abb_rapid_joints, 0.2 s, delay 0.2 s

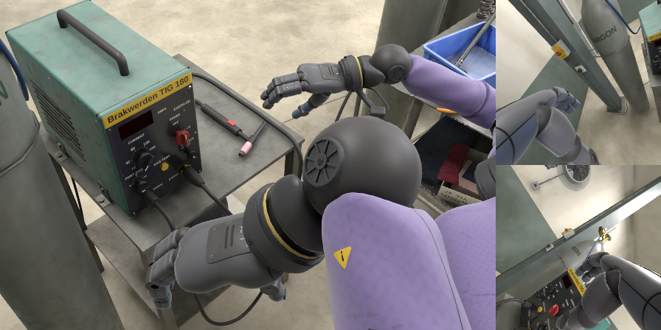R joints -38 52 71 130 89 -37 -22, 425 -489 1020, 69 -3 -72, 69 31 65, 66, tips 17 1 106, 26 83 107, 7 83 107. L joints 141 8 -84 82 92 -97 74, 500 -13 1201, 0 0 -100, -100 0 0, 83, tips 17 11 104, 26 -92 107, 7 -92 107. Torso joints 234. Camera 464 209 1601, 3 -69 -73, -100 -3 -1
T_ROB_R: MoveAbsJ [-38.0,52.5,70.7,129.7,88.9,-36.7,-22.2], vmax, fine, tool0;
T_ROB_R: g_MoveTo 66.4;
T_ROB_R: Set_thumb [16.9,0.6,106.2];
T_ROB_R: Set_index [26.3,82.6,106.7];
T_ROB_R: Set_middle [7.2,82.6,106.7];
T_ROB_L: MoveAbsJ [140.9,8.4,-84.0,81.9,91.7,-96.8,73.8], vmax, fine, tool0;
T_ROB_L: g_MoveTo 82.6;
T_ROB_L: Set_thumb [16.8,10.8,104.2];
T_ROB_L: Set_index [26.3,-91.8,106.6];
T_ROB_L: Set_middle [7.2,-91.8,106.6];
Set_torso [234.1];

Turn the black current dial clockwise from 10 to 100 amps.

T_ROB_R: MoveAbsJ [-27.3,53.2,44.4,122.5,90.0,-11.4,-45.0], vmax, fine, tool0;
T_ROB_R: g_MoveTo 57.9;
T_ROB_R: Set_thumb [17.0,1.5,106.1];
T_ROB_R: Set_index [26.3,77.2,106.9];
T_ROB_R: Set_middle [7.2,78.7,106.9];
T_ROB_L: MoveAbsJ [140.9,8.4,-84.0,81.9,91.8,-96.8,73.8], vmax, fine, tool0;
